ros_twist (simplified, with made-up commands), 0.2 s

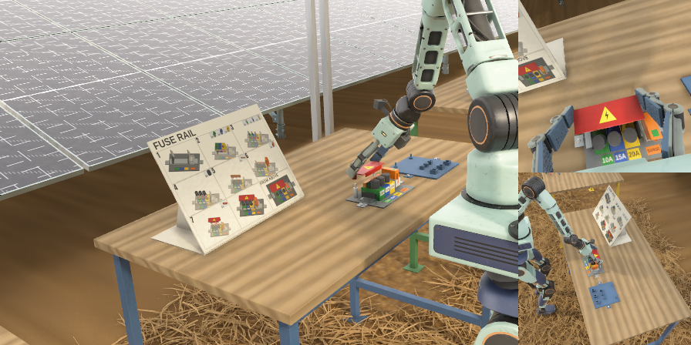R 520 -273 932, 62 1 -78, 1 -100 0, 114. Base. Camera -370 1098 1491, 65 -69 -32, -74 -66 -8

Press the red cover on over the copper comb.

twist: {linear: {x: 0.000, y: 0.000, z: 0.000}, angular: {x: 0.00, y: 0.00, z: 0.00}}
gripper: {position: 0.105}
cmd_vel: {linear: {x: 0.000, y: 0.000}, angular: {z: 0.00}}
